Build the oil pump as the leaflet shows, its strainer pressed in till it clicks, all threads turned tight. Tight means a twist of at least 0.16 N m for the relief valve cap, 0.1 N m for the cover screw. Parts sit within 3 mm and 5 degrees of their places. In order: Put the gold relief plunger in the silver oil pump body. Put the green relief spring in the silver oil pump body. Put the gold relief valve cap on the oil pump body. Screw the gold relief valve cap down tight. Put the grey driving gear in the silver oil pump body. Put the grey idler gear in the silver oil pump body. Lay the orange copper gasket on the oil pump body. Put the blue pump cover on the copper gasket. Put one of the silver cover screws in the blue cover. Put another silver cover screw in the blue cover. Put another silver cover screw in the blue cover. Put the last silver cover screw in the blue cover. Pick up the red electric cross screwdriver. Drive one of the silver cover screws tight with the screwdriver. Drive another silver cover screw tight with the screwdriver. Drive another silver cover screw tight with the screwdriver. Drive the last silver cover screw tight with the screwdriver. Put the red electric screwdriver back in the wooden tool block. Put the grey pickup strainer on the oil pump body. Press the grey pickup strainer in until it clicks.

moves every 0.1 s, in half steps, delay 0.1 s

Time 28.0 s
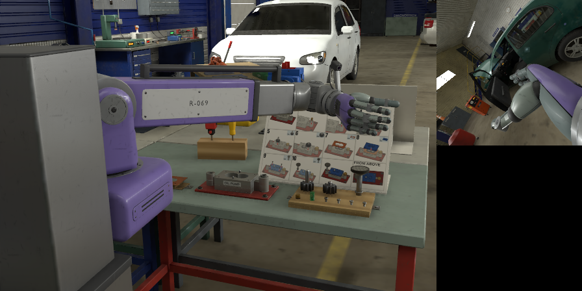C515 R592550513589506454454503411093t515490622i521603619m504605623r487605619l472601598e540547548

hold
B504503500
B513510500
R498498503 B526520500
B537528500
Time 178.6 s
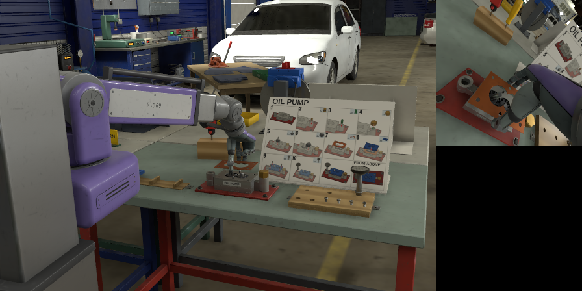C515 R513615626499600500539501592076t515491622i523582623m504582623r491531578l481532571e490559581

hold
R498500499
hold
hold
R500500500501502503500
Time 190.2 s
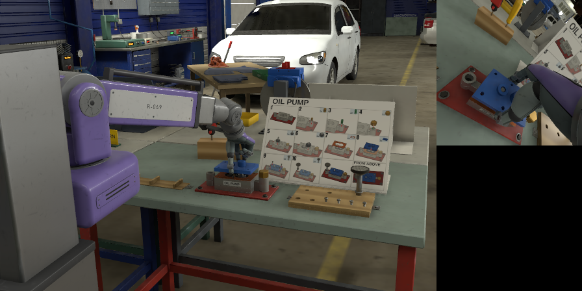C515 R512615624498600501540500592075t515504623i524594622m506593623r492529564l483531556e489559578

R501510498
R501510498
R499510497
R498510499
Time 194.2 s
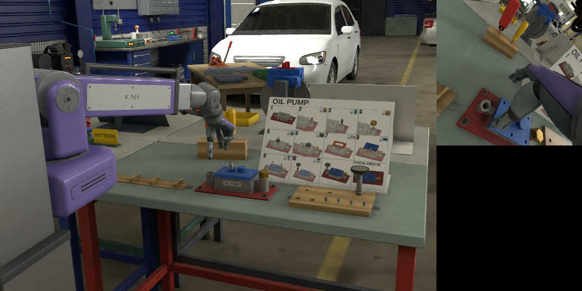C515 R497605636498600501540500592093t515492622i524602619m506603623r492531578l482532570e474551590

hold
hold
hold
hold
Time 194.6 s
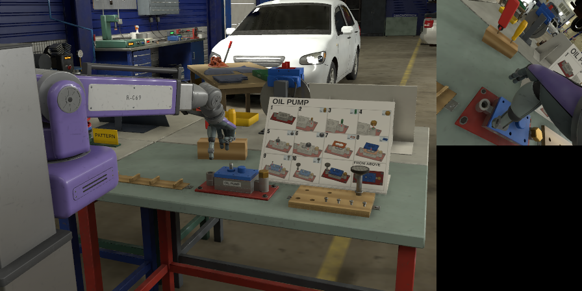C515 R497605635498600501540500592093t515492622i524602619m506603623r492531578l482532570e475551589

R501472498
R500446500
R498426499
R498430499
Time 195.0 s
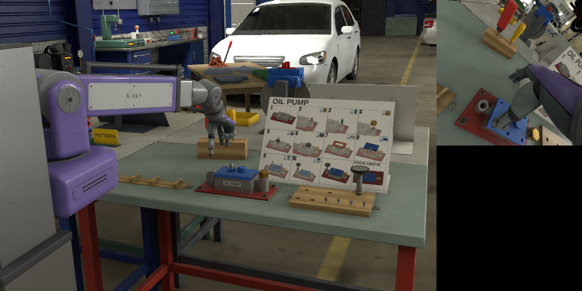C515 R498601635498600501540500592093t515492622i524602619m506603623r492531578l482532570e475548589

R499452497
R501480498
hold
hold
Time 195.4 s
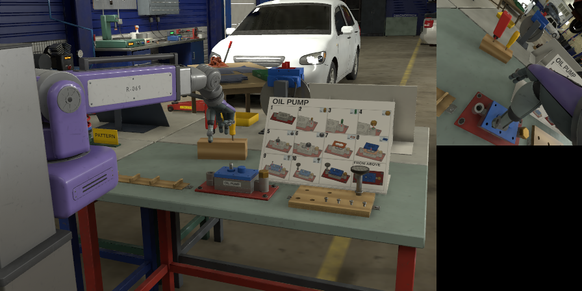C515 R497591635498600501540500592093t515492622i524602619m506603623r492531578l482532570e474540589

hold
Ri499500500m500499500
Ri497501500m499486500
Rt500499500i494501500m499464494
Ri493501499m500443476
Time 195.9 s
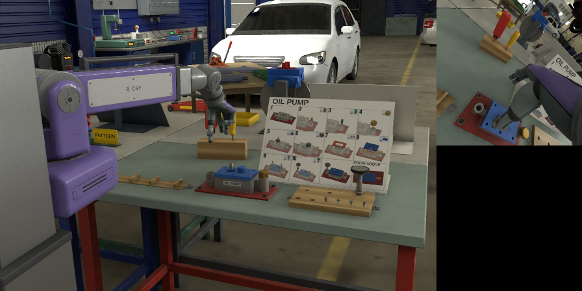C515 R497592635498600501540500592092t515492622i522603619m505596624r492531578l482532570e474540589

Rm501449467
Rm502469471
hold
Rm500497493
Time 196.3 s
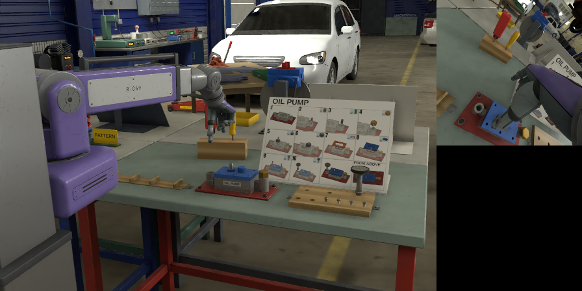C515 R497592635498600501540500592065t515491623i516603619m506538592r492531578l482532570e474540589

hold
R516506487502500494500t500503500i499497501
R544516467504500483500t500507500i499494502
R570528446506500473500t500509499i499491502
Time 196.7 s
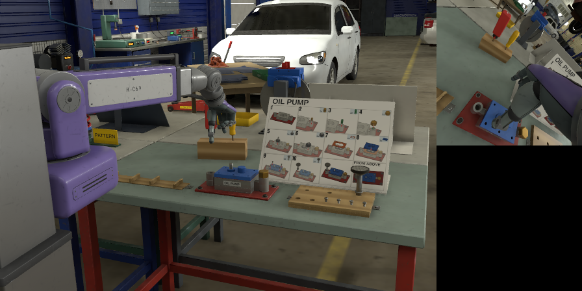C515 R499592634500600501540499592062t515492623i515602619m506537587r492531578l482532570e475541589

R587534436507500468500t500510499i500490502
R593538430508500467500t500508498i500490498
R596538430507500468500t500510492i500491494
R596538430505500472500t500511487i500491488
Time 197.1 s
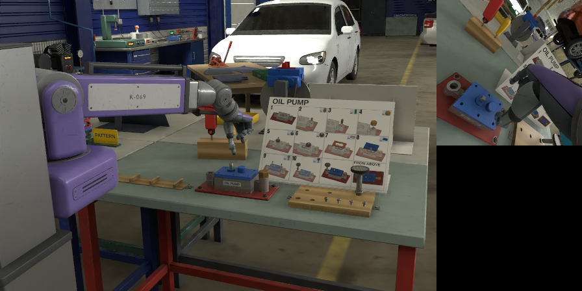C515 R516599623519598507538486592044t515504621i515589620m506537587r492531578l482532570e480548578

R598538431502500475500t501509487i501491486
R598540431499500480500t502509491i502490490
R598540431498500484500t502509494i502490495
R597538433495502489500t501510496i501490498
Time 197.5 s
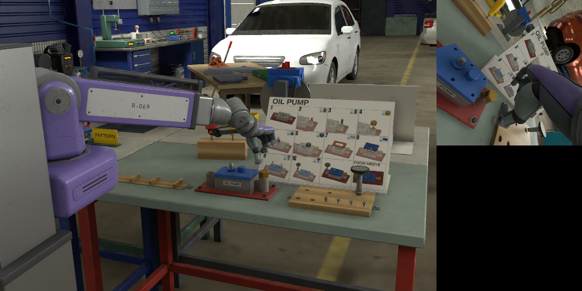C515 R535606610534594508535479591025t516517607i516577606m506537587r492531578l482532570e490557567

R598538434492502497500t501511498i501494500
R601536433489502502500t500504499i500495500
R603536434486502510500t500503500i500496500
R600536435484502513500
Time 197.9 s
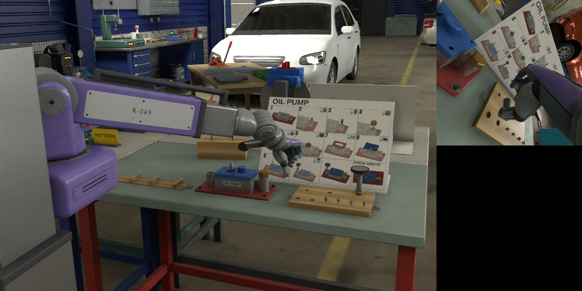C515 R554614597535594504535483592011t517526604i517569606m506537587r492531578l482532570e506564559

R599538437483502515500t500502500
R590542443484502516500t500499499i500498499m500500499
R572546455487502513500t500504498i501493497m500499497r500500497l501500499
R547540469492502509500t500501500i500500499m501500500r499500500l500500501
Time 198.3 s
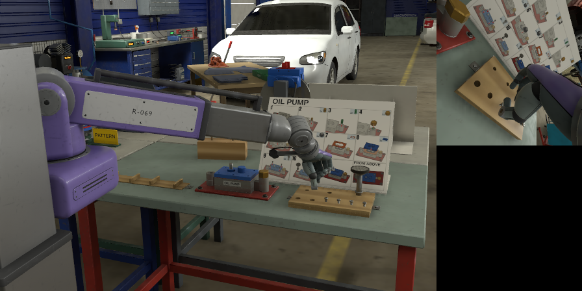C515 R572622586525597494537496593009t517527604i518566605m506536587r492531578l482532570e527567554

R521524483i500502501m500500501
R503510495r500500501
R497502501
hold
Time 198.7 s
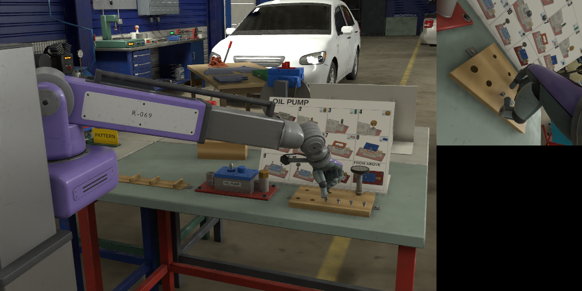C515 R576627582522597491538500593007t517529604i518567605m506536587r491531579l482532570e535570553

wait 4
R497498501
hold
hold
hold
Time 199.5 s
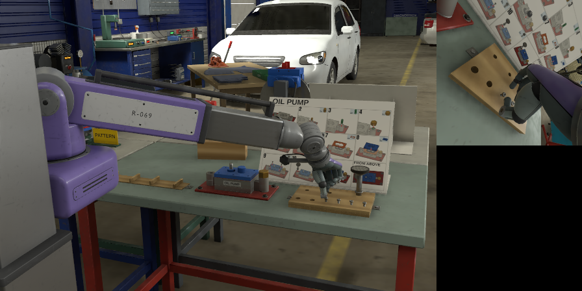C515 R576627583523597491538500593008t517529604i518567605m506536587r491531579l482532570e535571553

R500514500t500502500i500498499
R500526500498500499500t500505500i500495499
R500524500
R500510500i500495499
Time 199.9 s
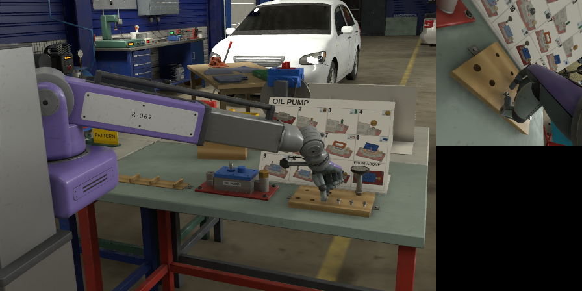C515 R576630583523597490538500593003t517532604i518564605m506536587r491531579l482532570e535573553

Ri501495499
Rt501501500i501495499
Rt501502500i501495499
Rt500503500i500496499
